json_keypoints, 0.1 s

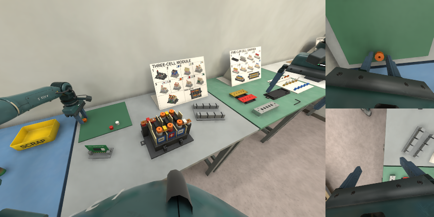R 451 -387 297, -1 -1 -100, 71 70 -1, 110. L 509 525 28, 0 -1 -100, -98 -17 0, 37. Base. Camera 113 8 503, 75 8 -66, 10 -99 0
{"right": {"points": [451.6, -386.2, 417.4, 404.5, -432.5, 298.0, 497.3, -341.4, 296.9]}, "left": {"points": [509.6, 525.4, 148.2, 481.1, 519.6, 28.3, 537.5, 529.6, 28.1]}, "base": [0.0, 0.0, 0.000]}

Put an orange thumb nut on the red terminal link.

{"right": {"points": [451.7, -386.2, 417.4, 404.6, -432.5, 298.0, 497.4, -341.5, 296.8]}, "left": {"points": [508.6, 525.2, 147.9, 499.4, 522.8, 27.8, 519.3, 526.3, 27.9]}, "base": [-0.2, 0.0, 0.000]}
